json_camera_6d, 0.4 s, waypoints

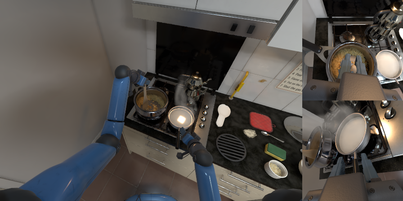R 197 185 773, -8 -26 96, 76 61 22, 42. L -27 -115 809, 45 4 89, 77 49 -41, 14. Base. Head 0 50. Camera 911, 0 -64 -77
{"right": {"position": [0.197, 0.185, 0.773], "rotation": [0.646, -0.749, -0.149, 0.760, 0.611, 0.223], "gripper": 0.042}, "left": {"position": [-0.027, -0.115, 0.809], "rotation": [0.454, -0.870, -0.190, 0.769, 0.491, -0.410], "gripper": 0.014}, "base": [0.000, 0.000, 0.000], "head": [0.001, 0.872]}

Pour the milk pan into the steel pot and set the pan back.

{"right": {"position": [0.198, 0.184, 0.773], "rotation": [0.646, -0.749, -0.149, 0.760, 0.611, 0.223], "gripper": 0.042}, "left": {"position": [0.014, -0.104, 0.799], "rotation": [0.463, -0.868, -0.177, 0.766, 0.493, -0.412], "gripper": 0.000}, "base": [0.000, 0.000, 0.000], "head": [0.004, 0.871]}
